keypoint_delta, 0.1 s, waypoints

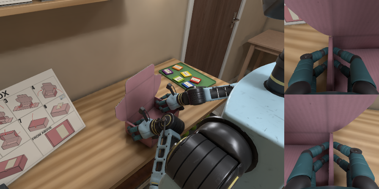R 99 617 721, -61 62 50, 61 -5 79, 2, tips 18 -10 130, 19 8 129, -19 7 128, -19 -12 129. L -35 620 544, -65 63 43, 61 10 79, 3, tips 19 9 129, 19 -10 130, -19 -8 128, -19 11 128. Base. Camera 659, 0 61 79, 100 -1 0

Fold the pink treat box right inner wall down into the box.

R499508499501499502495501494t500523487i500469479m500471480r500529482 L501506499495496498501496505t500480488i500533478m500527481r500473483 B500499500
